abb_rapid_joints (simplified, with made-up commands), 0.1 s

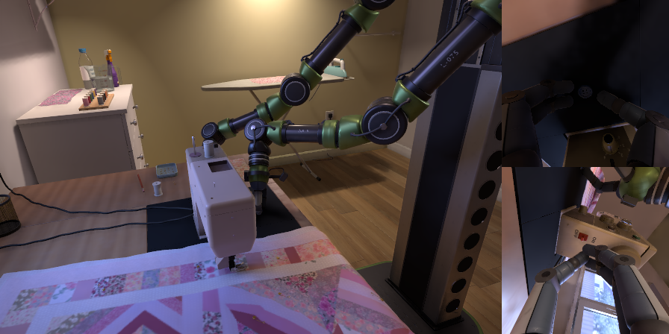R joints 23 33 35 53 -72 -137, 639 -222 66, 14 99 -8, -39 13 91, 0, tips 0 -3 144, 12 5 146, -12 5 146. L joints -42 28 57 -37 -98 -71, 519 -84 3, 1 -1 -100, 37 93 -1, 30, tips 0 24 130, 12 -23 130, -12 -23 130. Torso joints 621. Camera 771 706 515, -26 -88 -40, -95 30 -4
T_ROB_R: MoveAbsJ [23.0,33.3,34.6,52.8,-72.0,-136.5], v10, fine, tool0;
T_ROB_R: g_MoveTo 0.0;
T_ROB_R: Set_thumb [0.0,-3.4,144.5];
T_ROB_R: Set_index [11.5,4.6,146.4];
T_ROB_R: Set_middle [-11.5,4.7,146.2];
T_ROB_L: MoveAbsJ [-41.9,28.2,57.1,-37.4,-98.2,-71.0], v10, fine, tool0;
T_ROB_L: g_MoveTo 30.3;
T_ROB_L: Set_thumb [0.0,24.4,129.6];
T_ROB_L: Set_index [11.5,-22.9,130.2];
T_ROB_L: Set_middle [-11.5,-23.1,130.3];
Set_torso [621.3];

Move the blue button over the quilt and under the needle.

T_ROB_R: Set_thumb [0.0,-2.3,143.8];
T_ROB_R: Set_index [11.5,3.3,146.2];
T_ROB_R: Set_middle [-11.5,3.2,146.0];
T_ROB_L: MoveAbsJ [-41.9,28.4,56.1,-37.3,-97.6,-70.5], v40, fine, tool0;
T_ROB_L: g_MoveTo 30.9;
T_ROB_L: Set_thumb [0.0,24.7,129.3];
T_ROB_L: Set_index [11.5,-23.1,129.8];
T_ROB_L: Set_middle [-11.5,-23.1,130.0];
